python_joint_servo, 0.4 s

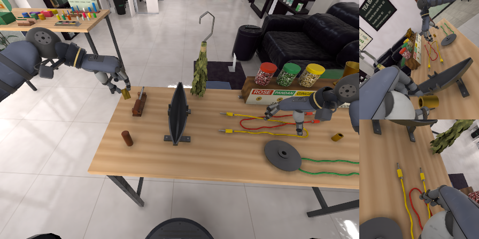R joints 22 57 -5 108 71 -90 -21, 478 -377 144, -8 -17 -98, 75 64 -17, 96, tips 15 -12 123, 21 106 124, 4 106 125, -13 107 122, -28 104 102. L joints 74 58 -63 92 122 -68 -54, 540 201 255, 8 -27 -96, -14 95 -28, 9, tips 15 -29 124, 16 -62 125, 7 -45 63, -10 -43 56, -22 -42 51. Torso joints 749. Base. Camera 127 1 590, 64 1 -77, 1 -100 0
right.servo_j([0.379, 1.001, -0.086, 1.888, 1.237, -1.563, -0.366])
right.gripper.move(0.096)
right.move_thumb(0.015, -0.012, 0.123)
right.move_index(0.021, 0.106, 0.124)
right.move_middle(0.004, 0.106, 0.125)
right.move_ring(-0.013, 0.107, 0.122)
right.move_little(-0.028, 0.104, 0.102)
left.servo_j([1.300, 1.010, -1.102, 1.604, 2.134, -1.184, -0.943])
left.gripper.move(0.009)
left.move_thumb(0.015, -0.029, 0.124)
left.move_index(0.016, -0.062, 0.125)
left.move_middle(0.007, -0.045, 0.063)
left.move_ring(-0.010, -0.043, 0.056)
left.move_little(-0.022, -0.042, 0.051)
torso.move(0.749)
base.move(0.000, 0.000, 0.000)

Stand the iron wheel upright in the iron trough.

right.servo_j([0.386, 1.024, -0.075, 1.863, 1.300, -1.671, -0.383])
left.servo_j([1.301, 1.010, -1.102, 1.604, 2.134, -1.185, -0.942])
left.gripper.move(0.000)
left.move_thumb(0.016, -0.047, 0.119)
left.move_index(0.018, -0.044, 0.119)
left.move_ring(-0.011, -0.042, 0.056)
